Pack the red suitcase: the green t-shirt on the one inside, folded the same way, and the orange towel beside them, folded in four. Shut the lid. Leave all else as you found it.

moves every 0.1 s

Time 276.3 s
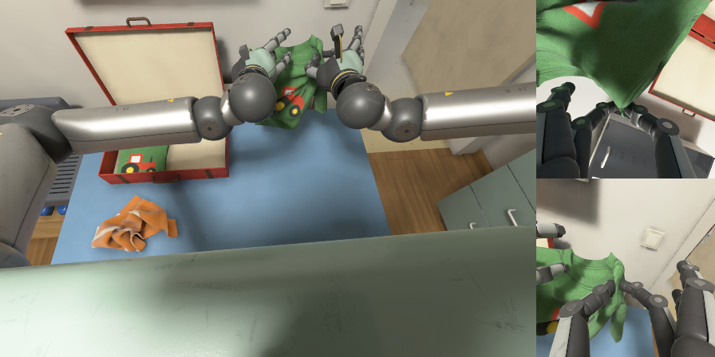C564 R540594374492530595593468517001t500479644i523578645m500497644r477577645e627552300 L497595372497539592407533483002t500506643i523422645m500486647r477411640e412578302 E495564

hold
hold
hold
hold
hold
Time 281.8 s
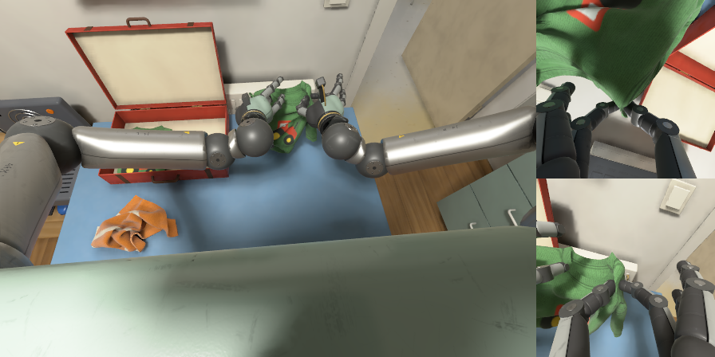C564 R537627371490539591593470523001t500479644i523578645m500497644r477577645e618568304 L495626368494547588408531477002t500506643i523422645m500486647r477411640e412583301 E495564

R499525483498500499500e494519498 L500524483497500500500
R499524478498500499500e493524496 L499524479497500500500
R499524474497500500500e494528492 L499524475497500499500
R500524473498500500500e495532487 L500524473497500499500
R500525472498500499500e496534483 L501525473497500500500
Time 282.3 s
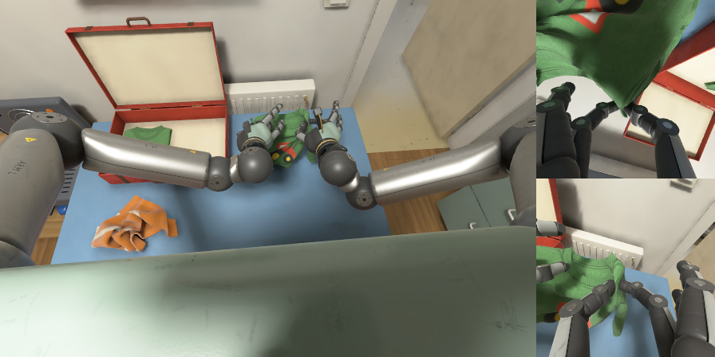C564 R538640359490544589592470525001t500479644i523578645m500497644r477577645e616581300 L495640356495552585408530476002t500506643i523422645m500486647r477411640e415582302 E495564

R500526472498501499500e498535479 L501525473497500500500
R500527473497501500500e499532476 L500527473497500500500
R501527473497500500500e501528474 L501527473497500500500
R502528472498500500500e501527471 L502528472497500500500
R502529471498500500500e501527469 L502529470497500500500
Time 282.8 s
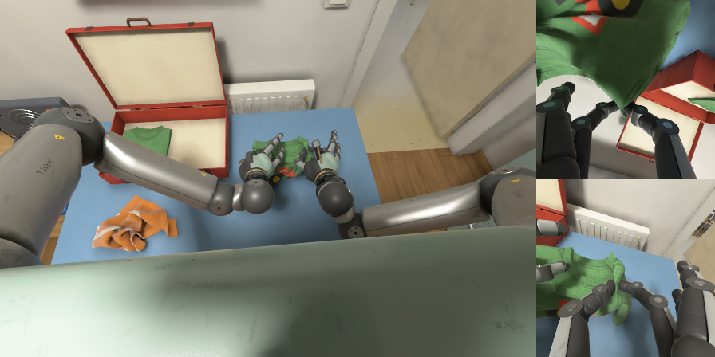C564 R538654346491548587592471526001t500479644i523578645m500497644r477577645e615599287 L496654343495556582408529474002t500506643i523422645m500486647r477411640e422582305 E495564

R501528470498500500500e501524469 L502528470497500500500
R502527470497500499500e501521468 L502527470497500499500
R502524472497500499500e501518468 L502524472497500499500
R501522473498500500500e501515468 L502523473497500500500
R501521474497500500500e502513468 L502521474496500500500
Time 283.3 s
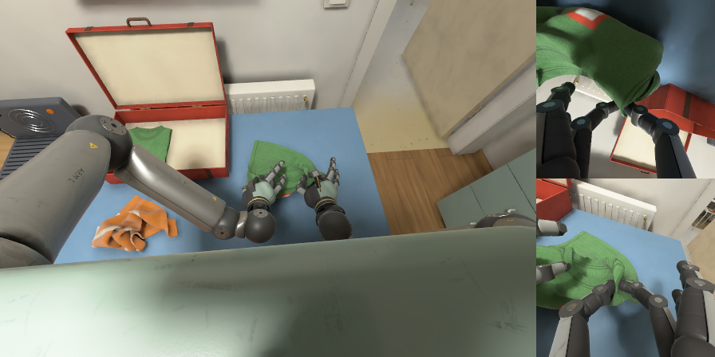C564 R540670330491553584592472527001t500479644i523578645m500497644r477577645e616610269 L498670327495561579408528473002t500506643i523422645m500486647r477411640e431587305 E495564

R502518476496500500500e502510471 L501518476496500500500
R501516478496500500500e502507476 L500516478495499500500
R501515479495500500500e501504483 L501514479495500499500
R500514480495500499500e501502490 L501514480495500499500
R501512481496500499500e500501494 L501513481496500500500
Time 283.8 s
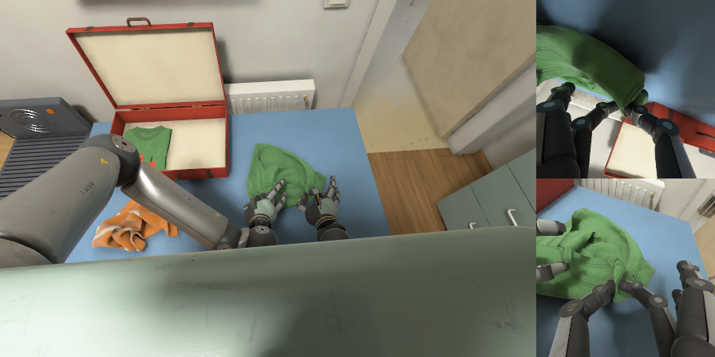C564 R541679319492560580592473530001t500479644i523578645m500497644r477577645e616613258 L498679316495568573408526470002t500506644i523422645m500486647r477411640e432594301 E495564

R501511482496500500500 L500511483496500500500
R501510483496500500500 L501510482496500500500
R500509484496500499500 L500508484496500499500
R500508485496500499500 L501507485497500499500
R500506486497500500500 L500507487497500500500
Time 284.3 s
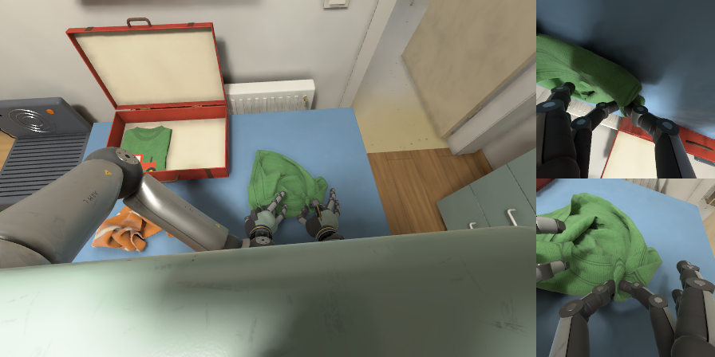C564 R541685311492566575592475531001t500479644i523578645m500497644r477577645e617614255 L499684307496573569409525468002t500506644i523422645m500486647r477411640e432600297 E495564

R500505488497500500500 L501506488497500500500
R500503493 L500503493
hold
hold
L499499499
hold
R499499499
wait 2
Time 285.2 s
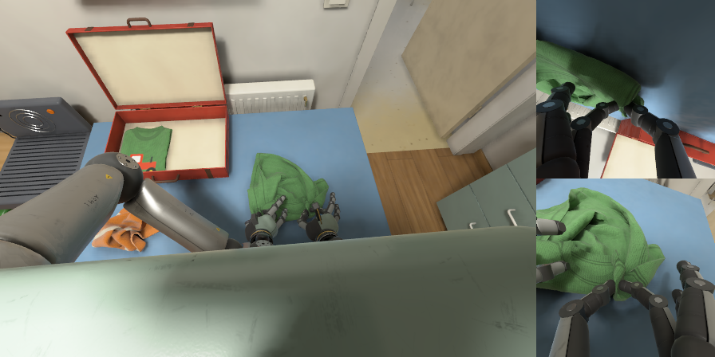C564 R541686309492567574592476532001t500479644i523578645m500497644r477577645e617614253 L499685305496574567409524468002t500506644i523422645m500486647r477411640e431602296 E495564

hold
R499502498499500500500 L500502498498500500500
R499504496497500500500 L500504497497500500500
R499504496497500499500 L499505496497500500500
R500504497497500499500 L500505496497501499500
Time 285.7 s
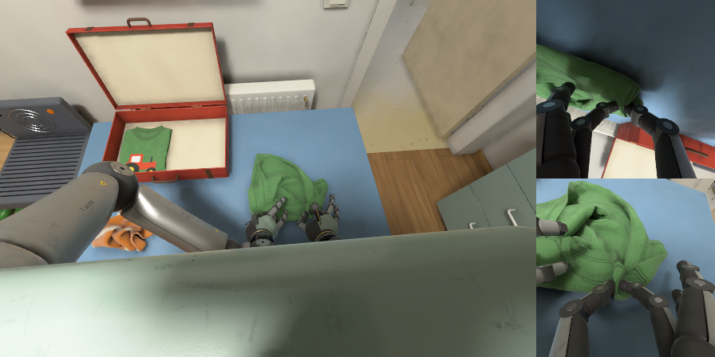C564 R541688308492570571591476533001t500479644i523578645m500497644r477577645e617614254 L500687304496577564409523467002t500506644i523422645m500486647r477411640e428604293 E495564

R500503498498500500500 L499503498
hold
hold
hold
hold
hold
L499500499
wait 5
Lm500523489
Rt500510497i500504498m500491494r500504498 Lt500493496i500496498m500518491r500498498
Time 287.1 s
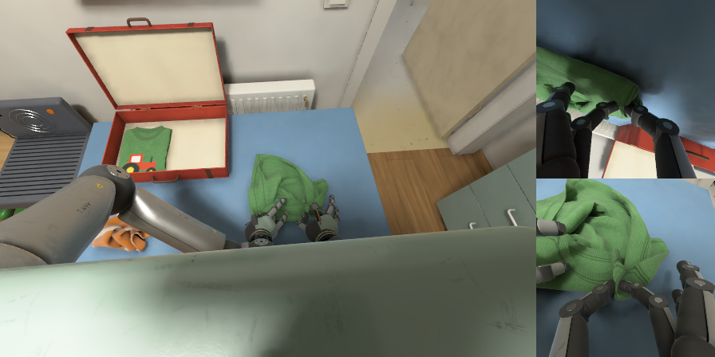C564 R541688307492571570592477533001t500479644i523578645m500497644r477577645e617614254 L499688304497577563409523467002t500506644i523422645m500486647r477411640e427605291 E495564

Rt500501499i500512493m500509500r500515492 Lt500506500i500486492m500505497r500496497
Rt500494501i500517490m500527503r500520488 Lt500518501i500484491m500491500r500488491
Rt500491501i500515490m500530503r500518489 Lt500520501i500482488m500487500
Rt500491501i500512491m500524502r500513490 Lt500518501i500486490m500484501r500490492
Ri500508493m500512500 Lt500510500i500492494m500492500
